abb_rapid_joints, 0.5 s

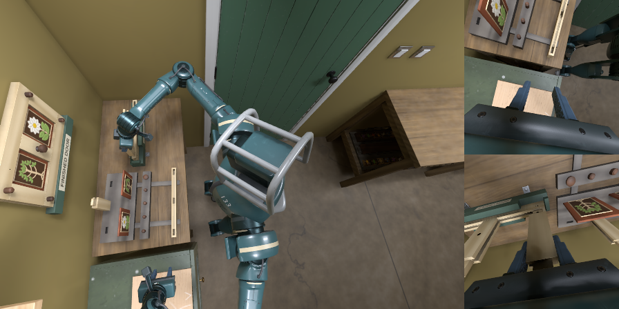R joints 98 58 -94 108 -102 78 -129, 514 -267 220, 37 0 -93, 0 100 0, 45. L joints 107 77 -103 119 -69 78 -50, 370 269 214, -1 -35 -94, -100 1 1, 44. Torso joints 444. Base. Camera 208 142 1132, -17 -32 -93, -98 14 13
T_ROB_R: MoveAbsJ [98.3,58.3,-93.9,108.2,-101.7,77.9,-128.5], vmax, fine, tool0;
T_ROB_R: g_MoveTo 44.6;
T_ROB_L: MoveAbsJ [107.1,77.1,-103.1,119.3,-69.0,78.3,-50.0], vmax, fine, tool0;
T_ROB_L: g_MoveTo 44.2;
Set_torso [443.7];
Set_base [0.0,0.0,0.0];

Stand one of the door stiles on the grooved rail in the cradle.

T_ROB_R: MoveAbsJ [95.0,58.3,-95.3,108.2,-104.7,74.8,-127.7], vmax, fine, tool0;
T_ROB_R: g_MoveTo 31.6;
T_ROB_L: MoveAbsJ [107.1,76.9,-103.1,119.1,-69.0,78.3,-50.0], vmax, fine, tool0;
